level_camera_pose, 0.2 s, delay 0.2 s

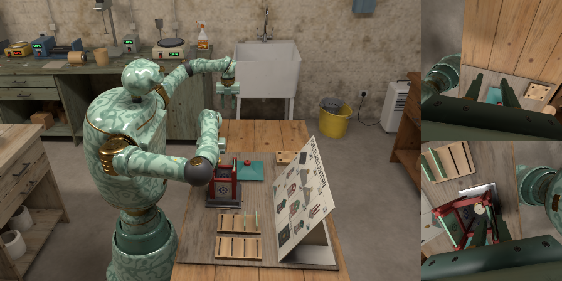R -28 839 1150, 1 100 0, -100 1 9, 22. L 54 775 1557, -1 100 1, 100 1 -9, 39. Base. Camera 1839, -2 53 85, 100 4 0
R493710537501600500400501509022 L514694639499600501600501491039 B500500500

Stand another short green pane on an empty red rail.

R493704537501600500400501509022 L513694639
